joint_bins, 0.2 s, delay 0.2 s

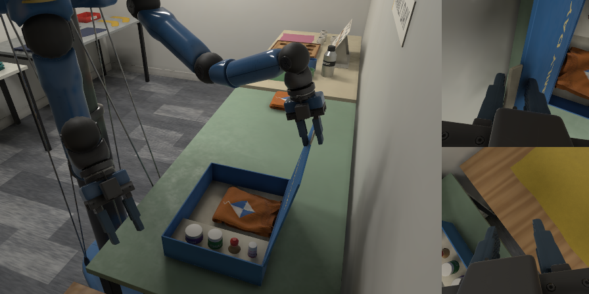R joints 40 5 136 8 -104 -8, 431 -469 351, 55 -29 -79, -46 -89 0, 46. L joints -23 60 55 -4 -95 -67, 742 -49 404, 35 -7 -94, -94 -2 -35, 29. Torso joints 776. Base. Camera 799 -843 881, -32 77 -55, 93 37 -1

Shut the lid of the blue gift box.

128 128 128 128 128 128 124 128 129 127 128 128 128 67 128 128 128 128
